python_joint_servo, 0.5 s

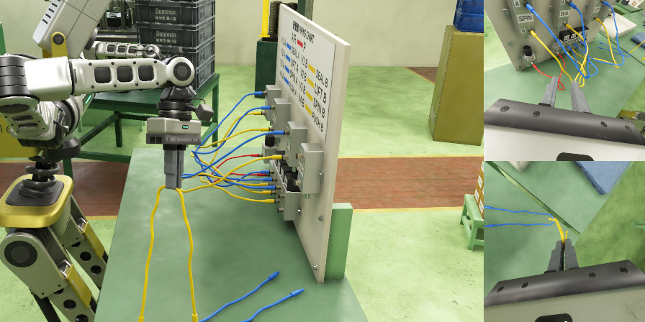R joints -5 123 14 107 -75 97 58, 350 -451 334, -3 -36 -93, -59 -75 31, 5. L joints 76 110 -75 122 -43 43 -52, 379 339 281, 61 -60 -52, -71 -71 -1, 25. Torso joints 412. Base. Camera 383 -1331 758, 10 91 -39, 99 -9 3
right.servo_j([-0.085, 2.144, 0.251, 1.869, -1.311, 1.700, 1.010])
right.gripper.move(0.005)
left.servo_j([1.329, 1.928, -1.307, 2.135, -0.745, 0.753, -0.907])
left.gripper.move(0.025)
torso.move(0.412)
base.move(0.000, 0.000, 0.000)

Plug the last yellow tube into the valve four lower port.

right.servo_j([-0.269, 2.285, 0.506, 1.932, -1.061, 1.484, 1.513])
right.gripper.move(0.000)
left.servo_j([1.330, 1.929, -1.310, 2.136, -0.744, 0.751, -0.910])
torso.move(0.413)
